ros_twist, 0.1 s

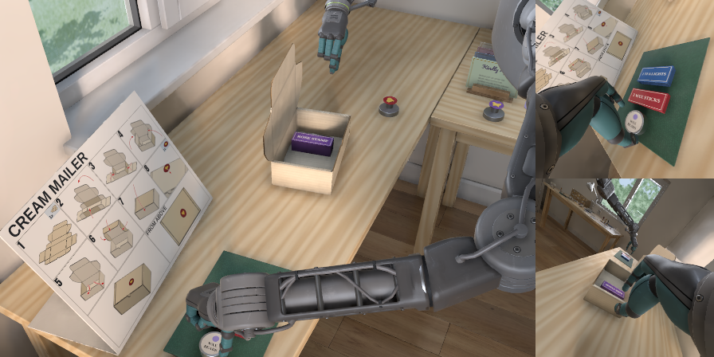R 408 -203 155, 1 34 -94, 11 93 34, 16, tips 16 25 125, 16 68 125, 6 44 74, -10 41 66. L 532 540 55, 13 12 -98, -67 74 0, 41, tips 15 -9 125, 15 -85 125, 6 -43 74, -10 -40 66. Base. Camera 320 1049 873, 16 -74 -66, -98 -19 -2

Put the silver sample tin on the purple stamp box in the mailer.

right_twist: {linear: {x: 0.000, y: 0.000, z: 0.000}, angular: {x: 0.00, y: 0.00, z: 0.00}}
right_gripper: {position: 0.016}
right_thumb: {thumb_x: 0.000, thumb_y: 0.000, thumb_z: 0.000}
right_index: {index_x: 0.000, index_y: 0.000, index_z: 0.000}
right_middle: {middle_x: 0.000, middle_y: 0.000, middle_z: 0.000}
right_ring: {ring_x: 0.000, ring_y: 0.000, ring_z: 0.000}
left_twist: {linear: {x: 0.001, y: 0.000, z: -0.056}, angular: {x: 0.00, y: 0.00, z: 0.00}}
left_gripper: {position: 0.041}
left_thumb: {thumb_x: 0.000, thumb_y: 0.000, thumb_z: 0.000}
left_index: {index_x: 0.000, index_y: 0.000, index_z: 0.000}
left_middle: {middle_x: 0.000, middle_y: 0.000, middle_z: 0.000}
left_ring: {ring_x: 0.000, ring_y: 0.000, ring_z: 0.000}
cmd_vel: {linear: {x: 0.000, y: 0.000}, angular: {z: 0.00}}
